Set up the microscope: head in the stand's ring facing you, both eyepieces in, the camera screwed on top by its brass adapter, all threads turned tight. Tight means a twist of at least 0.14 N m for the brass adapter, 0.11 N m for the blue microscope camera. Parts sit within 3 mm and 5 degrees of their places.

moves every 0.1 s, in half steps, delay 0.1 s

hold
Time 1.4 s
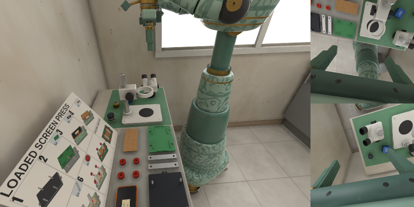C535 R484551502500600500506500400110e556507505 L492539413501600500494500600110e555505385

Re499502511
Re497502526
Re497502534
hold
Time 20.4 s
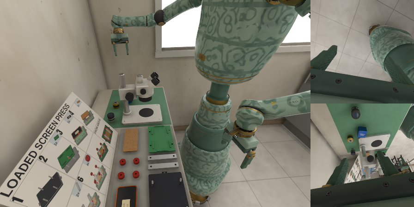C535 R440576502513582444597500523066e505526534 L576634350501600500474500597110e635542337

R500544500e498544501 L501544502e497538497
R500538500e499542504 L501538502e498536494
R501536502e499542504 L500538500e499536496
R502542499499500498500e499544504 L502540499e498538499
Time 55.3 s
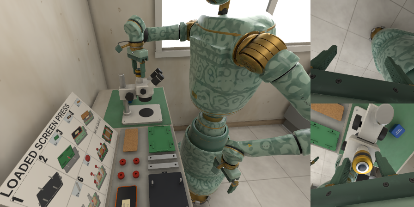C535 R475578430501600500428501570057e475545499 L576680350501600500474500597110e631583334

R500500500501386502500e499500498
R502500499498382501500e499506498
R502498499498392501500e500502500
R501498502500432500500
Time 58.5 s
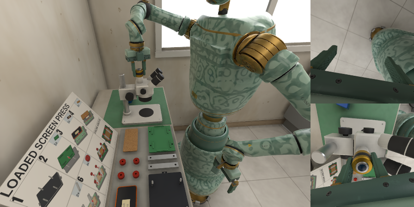C535 R475578430500600500596500526039e480511501 L576680350501600500474500597110e631583334

R503506497499622498500
R503506497499622498500
R503506497499624498500
R503506497499622498500e518466484
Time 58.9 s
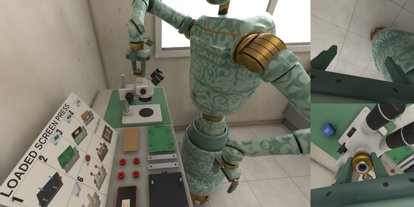C535 R475578430500600501581501442039e484501498 L576680350501600500474500597110e631583334

R503506497499622498500e508486491
R503506497499622498500e501498498
R503506497499622498500e499500498
R503506497499620498500e498504499
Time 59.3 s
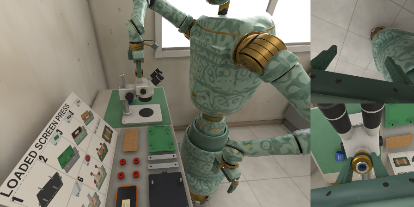C535 R475578430500600501505501400039e487496496 L576680350501600500474500597110e631583333

R503506497499622498500e502496499
R503506497499622498500
R506504498499622498500
R504502499500594500500
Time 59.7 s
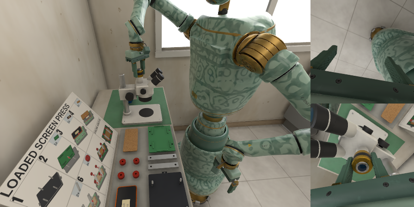C535 R475578430500600500426500433039e488494494 L576680350501600500474500597110e631583333

R504502499500548500500
R504502499499514498500
hold
hold
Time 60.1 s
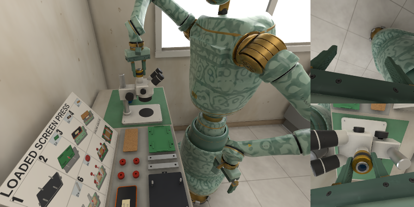C535 R475578430500600500408500461039e492489491 L576680350501600500474500597110e631583334

R500500500500500500500
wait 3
R502500499500492500518
R504502499500478500500
R504502499499442498500
